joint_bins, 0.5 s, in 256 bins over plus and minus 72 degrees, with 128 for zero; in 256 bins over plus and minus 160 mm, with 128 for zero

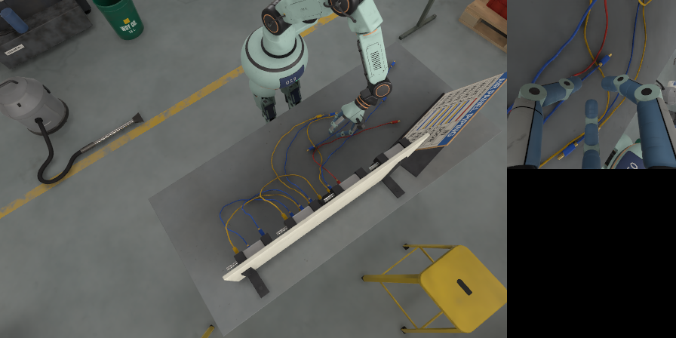R joints -13 39 106 129 -56 24, 464 -56 935, -3 -65 -76, -88 -34 33, 29, tips 0 -23 147, 19 12 147, -20 11 146. Torso joints 314. Base. Camera 835 -601 2083, -35 14 -93, 55 83 -8

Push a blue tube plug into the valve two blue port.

138 129 137 112 136 136 52 128 128 128 128 128 128 128 128 128 128 128 128 128
